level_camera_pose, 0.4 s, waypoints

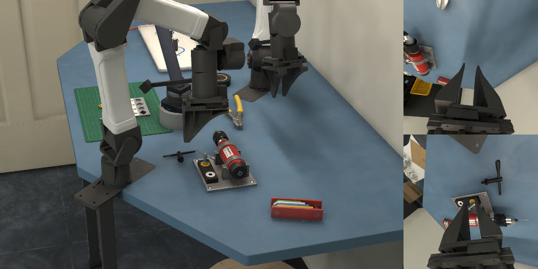R -24 767 1300, 4 94 -33, -7 33 94, 16. L 195 729 1451, 11 95 -31, 95 -1 32, 24. Camera 846, 1 50 86, 100 -1 0
R494692575504594467493533594016 L549682613511595469595499532024

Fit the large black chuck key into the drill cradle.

R493698591521590461487542590016
